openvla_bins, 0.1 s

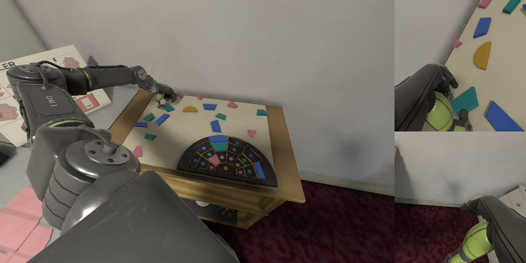R 496 83 299, 0 66 75, 70 -54 47, 96, tips 15 -12 123, 21 106 124, 4 106 125, -13 107 122, -28 104 102. L -149 -134 779, 1 66 75, -76 49 -42, 27, tips 16 -18 106, 16 -76 108, 6 -43 74, -10 -40 66, -21 -39 59. Base. Head 44 49. Camera 537, 0 -66 -75

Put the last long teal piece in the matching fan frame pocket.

128 128 128 128 128 128 255 128 128 128 128 128 128 128 128 128 128 128 128 128 128 128 127 129 131 128 127 127 70 128 128 128 128 128 128 128 128 128 128 128 128 128 128 128 128 128 128 128 128
